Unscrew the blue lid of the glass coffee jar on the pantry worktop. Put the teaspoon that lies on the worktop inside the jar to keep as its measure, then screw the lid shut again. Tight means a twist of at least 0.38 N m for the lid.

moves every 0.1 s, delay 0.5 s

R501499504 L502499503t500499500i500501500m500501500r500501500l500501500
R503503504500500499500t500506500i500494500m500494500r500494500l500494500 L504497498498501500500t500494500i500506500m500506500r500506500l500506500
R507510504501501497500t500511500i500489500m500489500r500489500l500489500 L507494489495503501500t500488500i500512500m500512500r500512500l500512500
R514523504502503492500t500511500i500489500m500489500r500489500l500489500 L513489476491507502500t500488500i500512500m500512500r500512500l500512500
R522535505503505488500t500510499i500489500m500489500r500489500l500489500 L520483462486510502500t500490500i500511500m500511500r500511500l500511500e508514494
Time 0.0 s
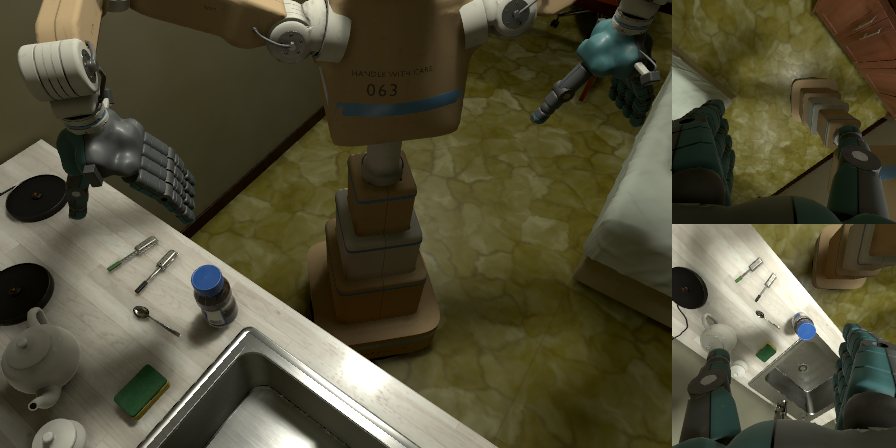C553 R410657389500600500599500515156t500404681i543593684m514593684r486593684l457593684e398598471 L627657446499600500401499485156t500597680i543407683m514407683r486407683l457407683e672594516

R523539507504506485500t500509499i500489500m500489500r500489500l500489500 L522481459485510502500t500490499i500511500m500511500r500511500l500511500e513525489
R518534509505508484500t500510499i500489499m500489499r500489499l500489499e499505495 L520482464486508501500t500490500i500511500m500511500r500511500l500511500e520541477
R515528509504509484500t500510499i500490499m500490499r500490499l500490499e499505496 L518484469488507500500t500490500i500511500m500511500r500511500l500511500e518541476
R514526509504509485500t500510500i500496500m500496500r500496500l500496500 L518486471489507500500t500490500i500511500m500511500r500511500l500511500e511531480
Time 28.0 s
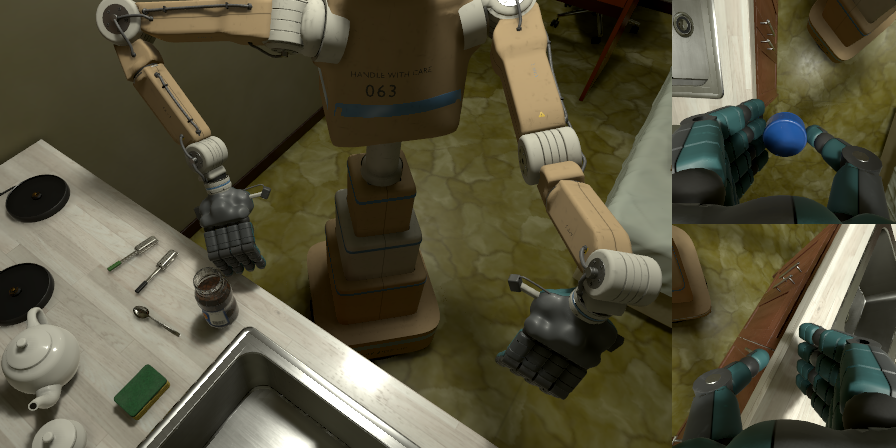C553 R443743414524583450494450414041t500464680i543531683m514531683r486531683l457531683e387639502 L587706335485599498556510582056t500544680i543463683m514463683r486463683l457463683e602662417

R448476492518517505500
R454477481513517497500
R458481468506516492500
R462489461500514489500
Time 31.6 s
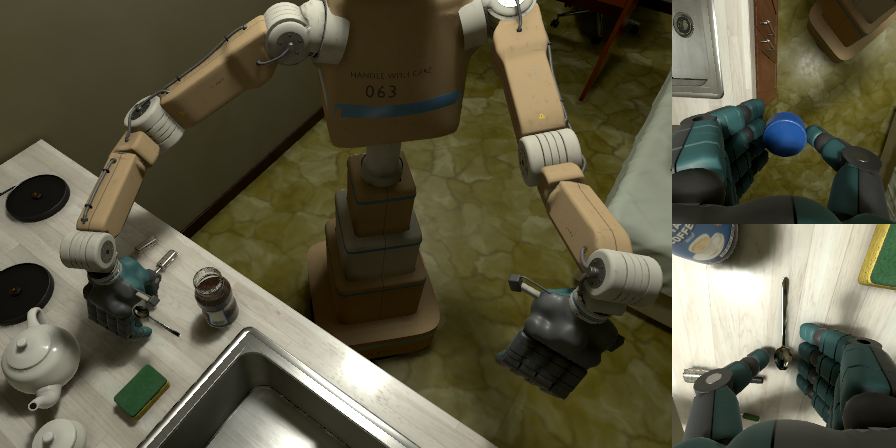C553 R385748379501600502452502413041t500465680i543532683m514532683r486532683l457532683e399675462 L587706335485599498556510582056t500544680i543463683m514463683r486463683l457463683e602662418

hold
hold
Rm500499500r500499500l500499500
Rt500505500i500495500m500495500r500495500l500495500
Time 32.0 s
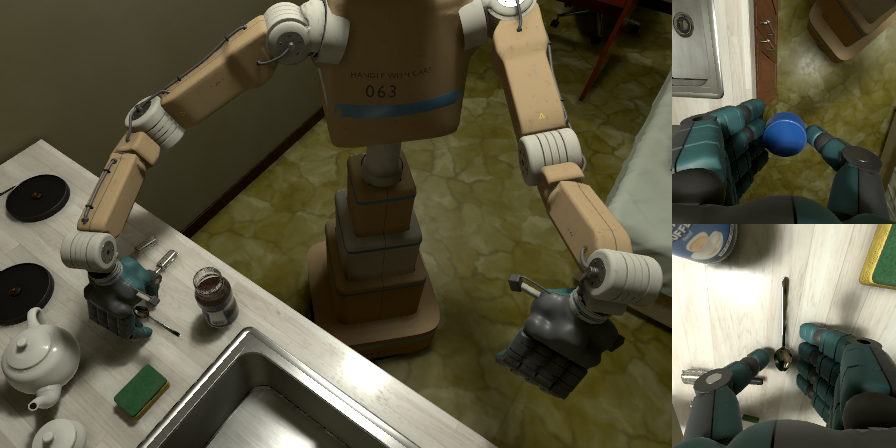C553 R385748380501600502452502413041t500465680i543532683m514532683r486532683l457532683e399676462 L587706335485599498556510582056t500544680i543463683m514463683r486463683l457463683e602662418

hold
Ri500495500m500495500r500495500l500495500
Rt500505500i500495500m500495500r500495500l500495500
Rt500505500i500495500m500495500r500495500l500495500
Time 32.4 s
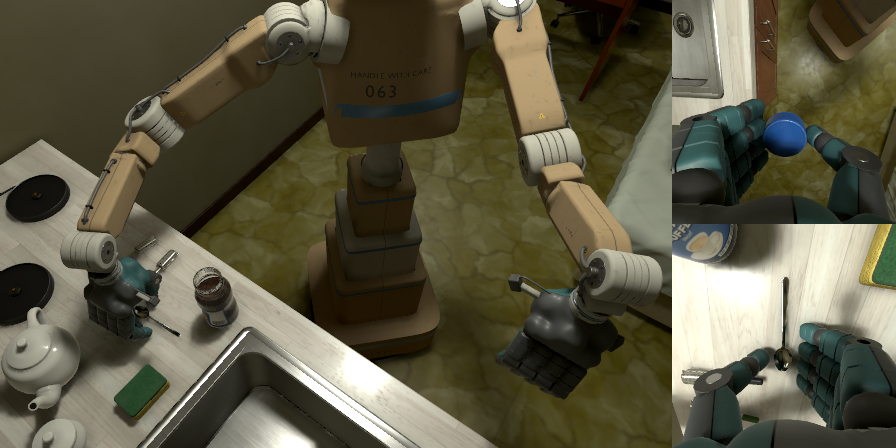C553 R385748379501600502452502413041t500465680i543532683m514532683r486532683l457532683e399675462 L587706335485599498556510582056t500544680i543463683m514463683r486463683l457463683e602662418

Ri500495500m500495500r500495500l500495500
Rt500505500i500495500m500495500r500495500l500495500
Rt500504500i500495500m500495500r500495500l500495500
Rt500504500i500495500m500495500r500495500l500495500
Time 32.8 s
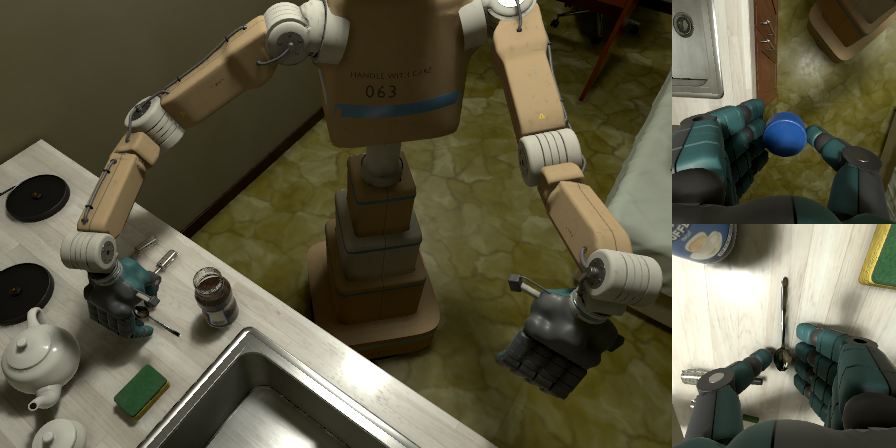C553 R385748379501600502451502413031t500469680i543526683m514526683r486526683l457526683e399675462 L587706335485599498556510582056t500544680i543463683m514463683r486463683l457463683e602662418

Rt500499500i500495500m500495500r500501500l500495500
Ri500495500m500495500l500495500
Ri500495500m500495500l500495500
Ri500495500m500495500l500495500
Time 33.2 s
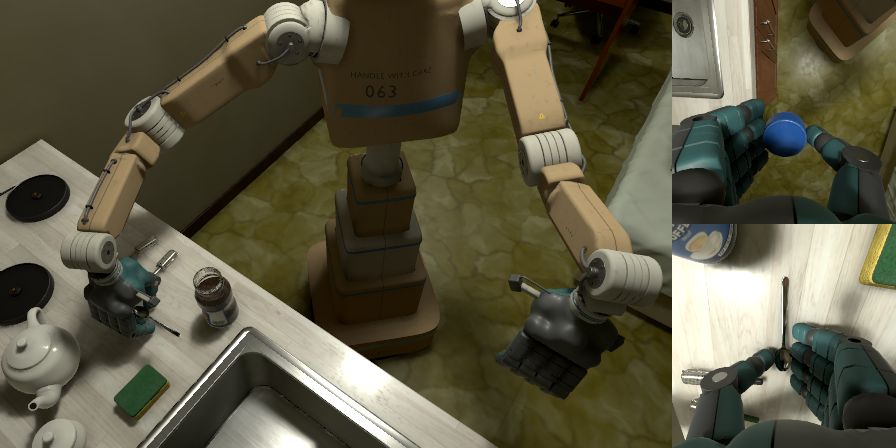C553 R385748380501600502451502413021t500473680i543521683m514521683r486521683l457521683e399676462 L587706335485599498556510582056t500544680i543463683m514463683r486463683l457463683e602662418

Ri500494500m500494500l500494500
hold
Ri500494500m500494500l500494500
Ri500494500m500494500l500494500
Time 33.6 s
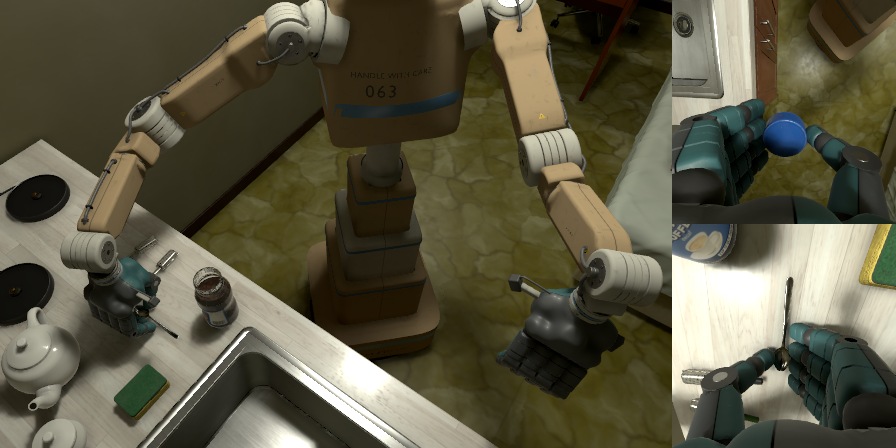C553 R385748379501600502452502413019t500472681i543518684m514518684r486518684l457518684e399676461 L587706335485599498556510582056t500544680i543463683m514463683r486463683l457463683e602662418

hold
Ri500494500m500494500l500494500
Ri500494500m500494500l500494500
Ri500499499m500499499r500499499l500499499
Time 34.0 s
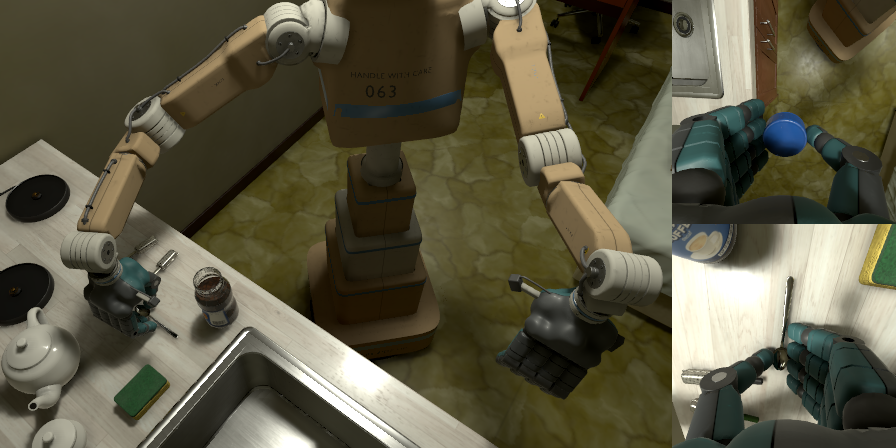C553 R385748379501600502452502413018t500471681i543515684m514515684r486516684l457515684e399676461 L587706335485599498556510582056t500544680i543463683m514463683r486463683l457463683e602662418

Rt500511497i500495498m500495498r500495498l500495498
Rt500519493i500492497m500492497r500492497l500492497
Ri500493497m500493497r500493497l500493497
Rt500510497i500495499m500495499r500495499l500495499
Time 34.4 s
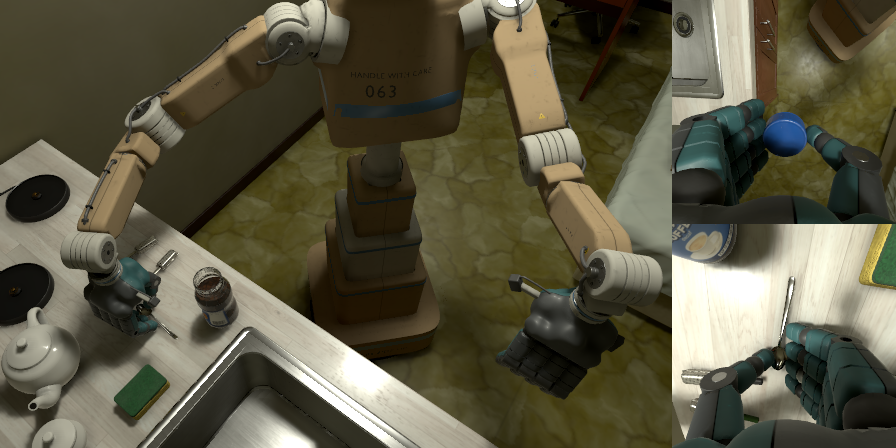C553 R385748379501600502452502413015t500472680i543513684m514513684r486513684l457513684e399676461 L587706335485599498556510582056t500544680i543463683m514463683r486463683l457463683e602662418

Rt500507498i500496499m500496499r500496499l500496499
Rt500508498m500495499r500496499
Rt500510496i500495498m500495498r500495498l500495498
Rt500511496m500495498r500495498
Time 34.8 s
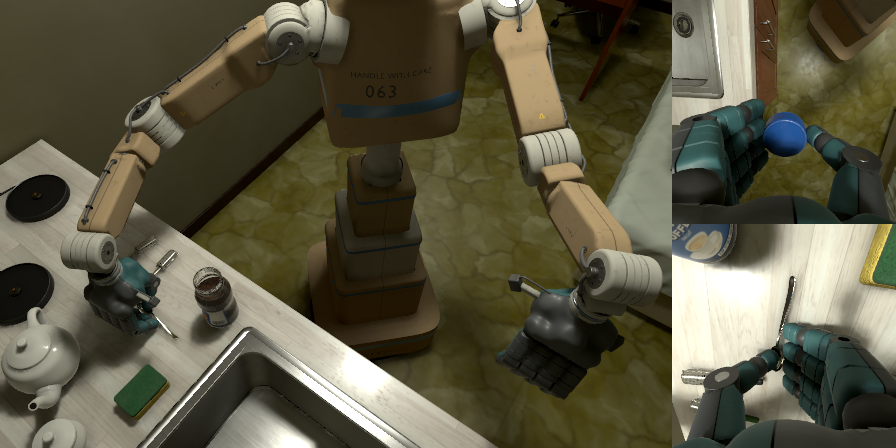C553 R385748380501600502451502413001t500481678i543508682m514508682r486508682l457508682e399676462 L587706335485599498556510582056t500544680i543463683m514463683r486463683l457463683e602662418

Ri500495498l500495498
Rt500512495m500495498r500495498
Ri500495498m500494498l500495498
Rt500513495i500494498r500494498l500494498
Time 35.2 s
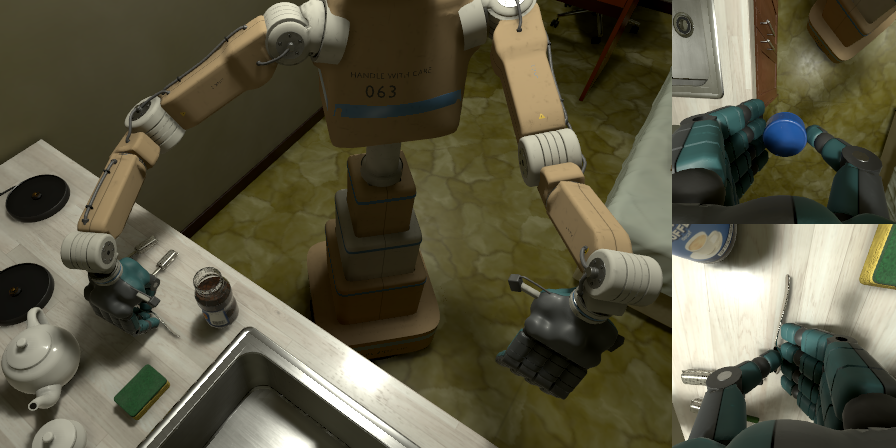C553 R385748380501600502452502413000t500483677i543506682m514506682r486506682l457506682e400676462 L587706335485599498556510582056t500544680i543463683m514463683r486463683l457463683e602662418

hold
Rt500514494
hold
Rt500515494
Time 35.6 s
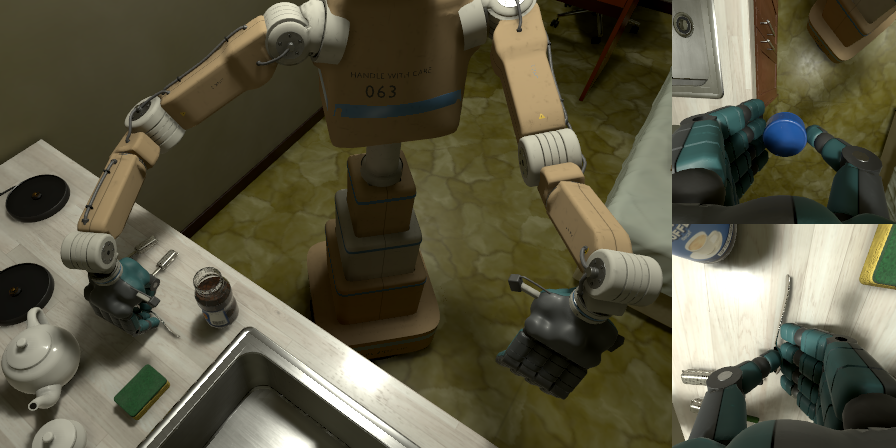C553 R385748380501600502452502413000t500483677i543506682m514506682r486506682l457506682e399676462 L587706335485599498556510582056t500544680i543463683m514463683r486463683l457463683e602662418

hold
Rt500516493i500494497m500494497r500494497l500494497
hold
Rt500517492i500493497m500493497r500493497l500493497
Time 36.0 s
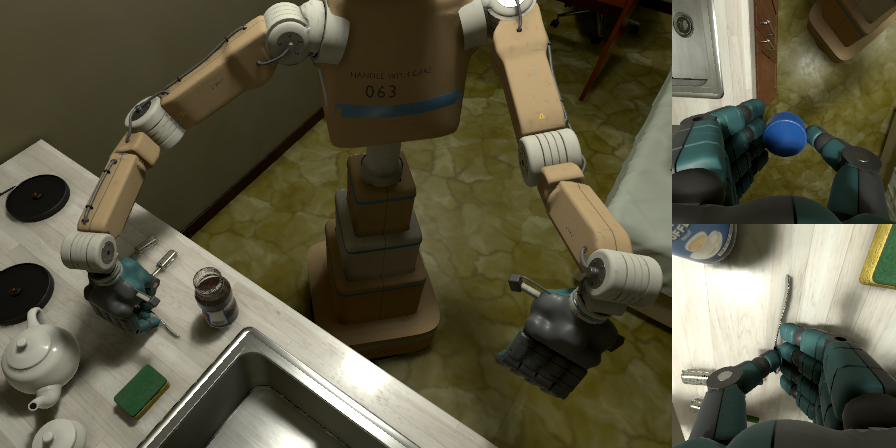C553 R385748379501600502452502413000t500483678i543505682m514505682r486505682l457505682e399676462 L587706335485599498556510582056t500544680i543463683m514463683r486463683l457463683e602662418

R501495502
R501491501
R502483500498499501500
R505476497495498503500
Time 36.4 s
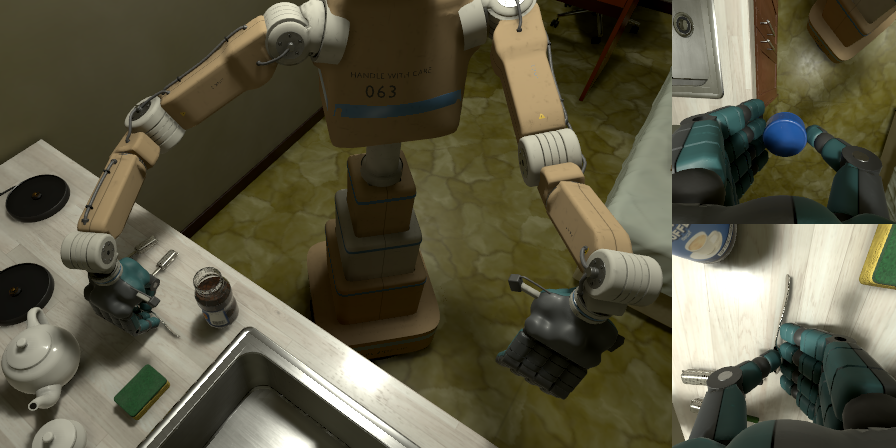C553 R385748379501600502452502413000t500483678i543505682m514505682r486505682l457505682e399676462 L587706335485599498556510582056t500544680i543463683m514463683r486463683l457463683e602662418

R511470494491495505500 L501498504
R517467492487492507500
R520467491484489509500
R519470490481485509500
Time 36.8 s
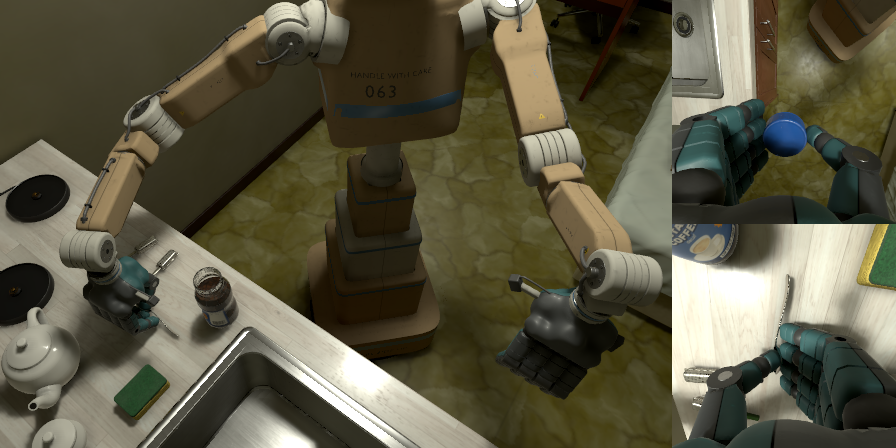C553 R385746379501600502452502413000t500483678i543505682m514505682r486505682l457505682e399675462 L587706335485599498556510582056t500544680i543463683m514463683r486463683l457463683e602662418

R514475487480481509500
R508478484480478508500
R503479481480475508500
R501479479480474509500
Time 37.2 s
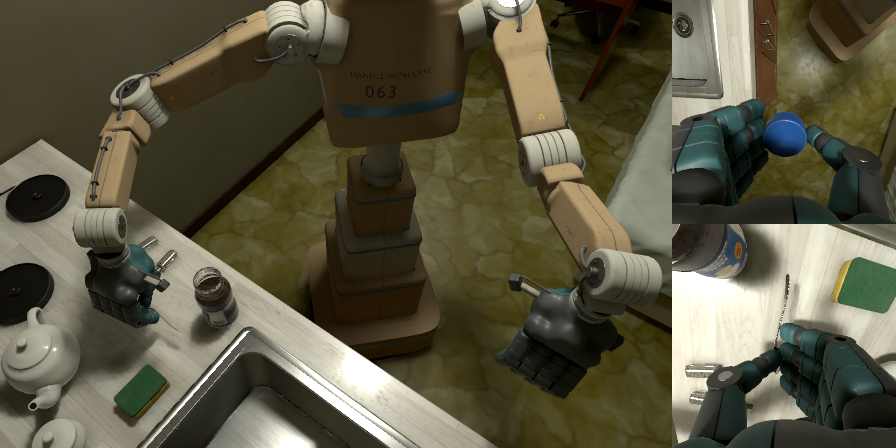C553 R390734376492599486460484410000t500483678i543505682m514505682r486505682l457505682e394666468 L587706335485599498556510582056t500544680i543463683m514463683r486463683l457463683e602663418

R501478479480473510500
R501476480480473511500
R502474482479473511500
R504472485477474512500
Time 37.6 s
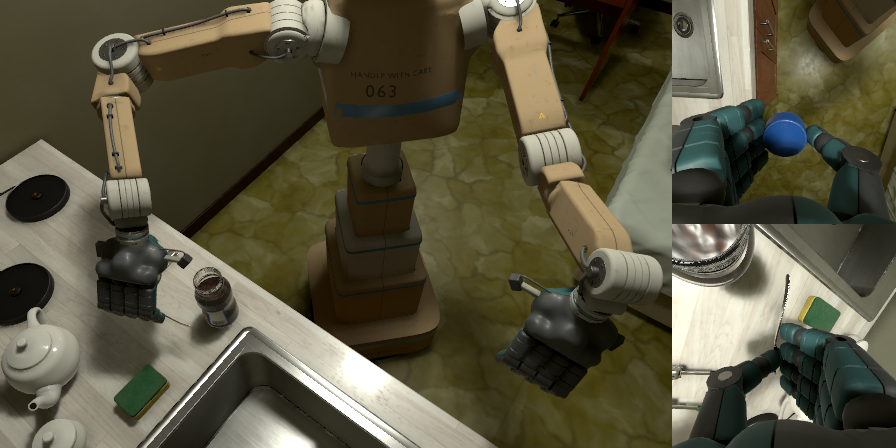C553 R396724369488589456491455411000t500483678i543505682m514505682r486505682l457505682e388648478 L587706335485599498556510582056t500544680i543463683m514463683r486463683l457463683e602662418

R508469490475474511500
R513467497474474510500
R518466506473476510500
R519465513472479509500
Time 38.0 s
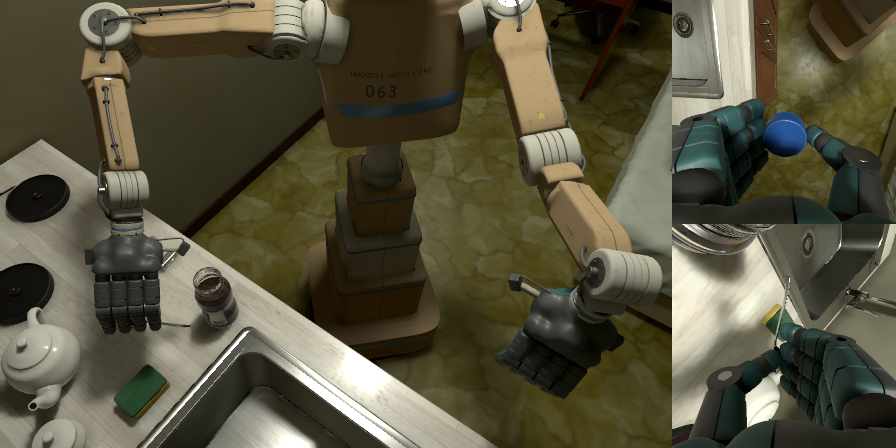C553 R397715357501569427536432436000t500483678i543505682m514505682r486505682l457505682e387631480 L587706335485599498556510582056t500544680i543463683m514463683r486463683l457463683e602662418

R517462518470482509500
R517459522467484510500
R517458526466486512500
R520460529466485514500
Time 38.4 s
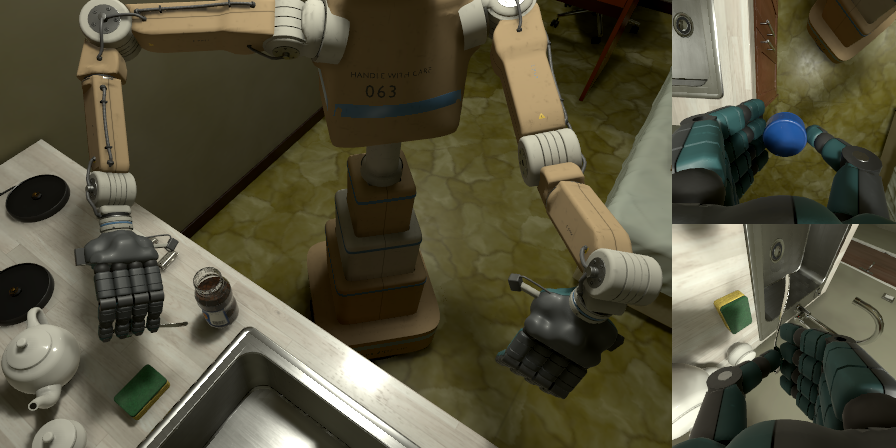C553 R402704353521544412561424477000t500483678i543505682m514505682r486505682l457505682e387631482 L587706335485599498556510582056t500544680i543463683m514463683r486463683l457463683e602662418

R524465532469483516500
R528474534474479519500
R529484535480476522500
R528494536486475523500
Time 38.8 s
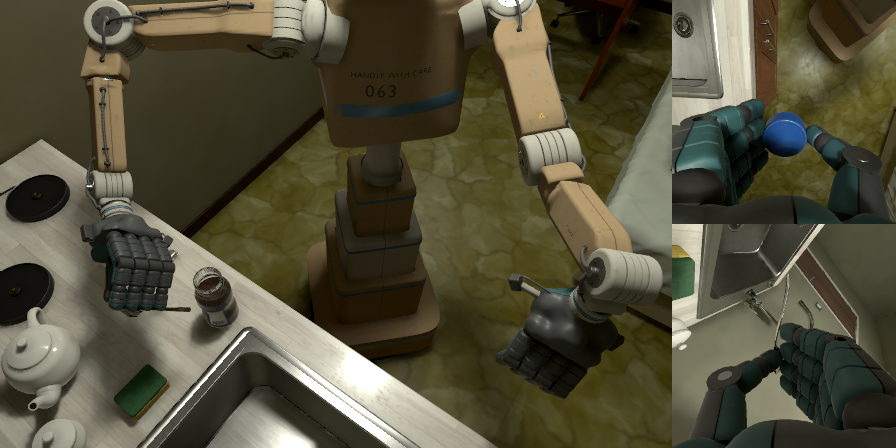C553 R409689359540507409572436527000t500483678i543505682m514505682r486505682l457505682e386634488 L587706335485599498556510582056t500544680i543463683m514463683r486463683l457463683e602662418

R522501533491477521500
R514503526495483515500
R507501517498489509500
R503498510
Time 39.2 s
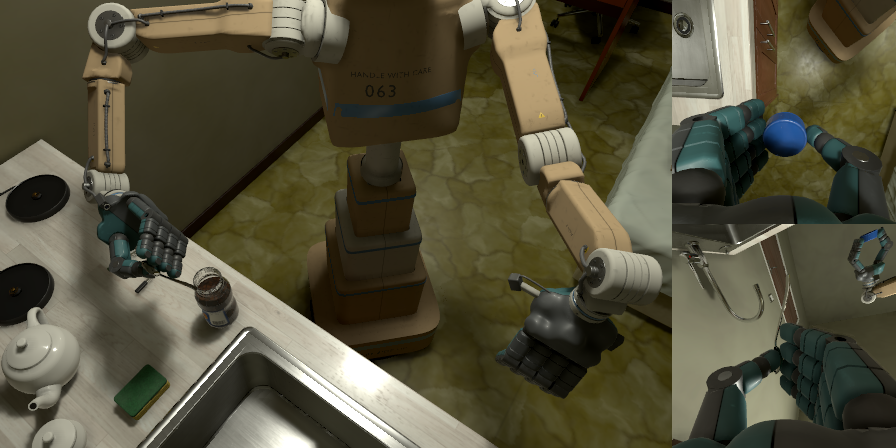C553 R420677372565485425570474566000t500483678i543505682m514505682r486505682l457505682e386638491 L587706335485599498556510582056t500544680i543463683m514463683r486463683l457463683e602662418

hold
hold
hold
R501496503500500501500
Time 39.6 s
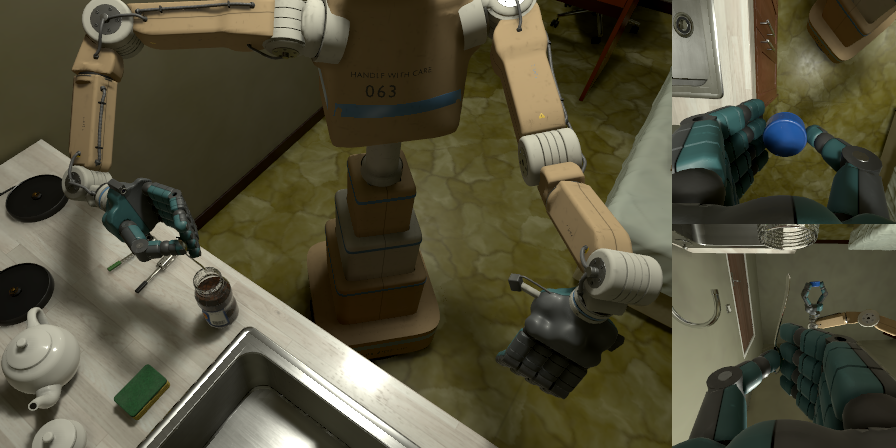C553 R428679384585498448552498585000t500483678i543505682m514505682r486505682l457505682e387632487 L587706335485599498556510582056t500544680i543463683m514463683r486463683l457463683e602662418

hold
R502499504
R503503505
R503509505
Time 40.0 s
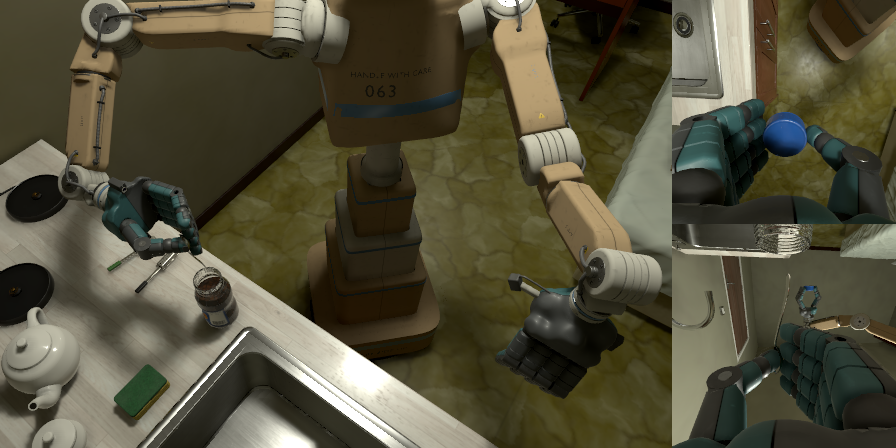C553 R428679385587499450550500587000t500483678i543505682m514505682r486505682l457505682e387632486 L587706335485599498556510582056t500544680i543463683m514463683r486463683l457463683e602662418

R502515506
R501519505
R501521503
R502521502
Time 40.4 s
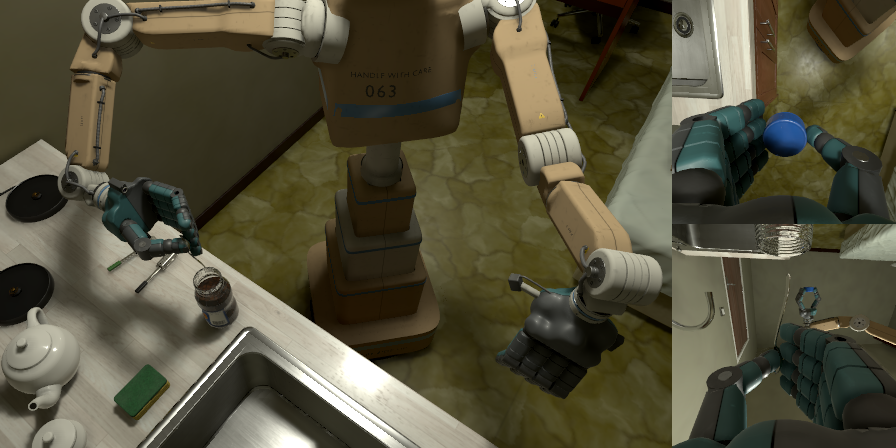C553 R428680385587500450550500587000t500483678i543505682m514505682r486505682l457505682e387632486 L587706335485599498556510582056t500544680i543463683m514463683r486463683l457463683e602662418

R502521502
R502517502
R501511502
R501504503
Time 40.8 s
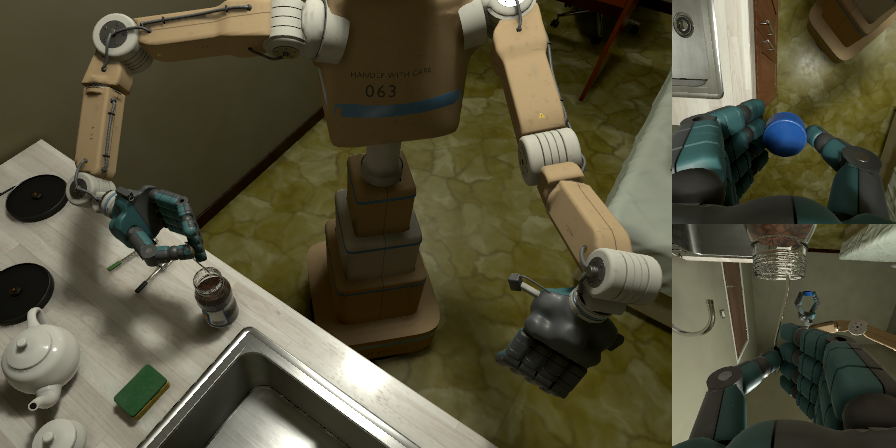C553 R428688386587500450550500587000t500483678i543505682m514505682r486505682l457505682e387644490 L587706335485599498556510582056t500544680i543463683m514463683r486463683l457463683e602662418

hold
hold
hold
hold
